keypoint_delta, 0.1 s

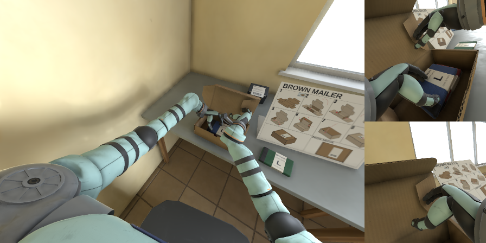R 259 462 457, -4 45 89, 95 -26 18, 49, tips 13 8 104, 17 70 105, 3 70 105. L 165 552 444, 26 88 -40, -90 7 -44, 48, tips 17 -11 104, 18 -72 105, 6 -71 104. Base. Head 21 44. Camera 608, -2 75 66, 100 3 0

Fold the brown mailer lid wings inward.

R498499466492502498500500502i500503499m500501500 L500512499493499497501500501t496503501i500500500m498498502 B500500500 E501500
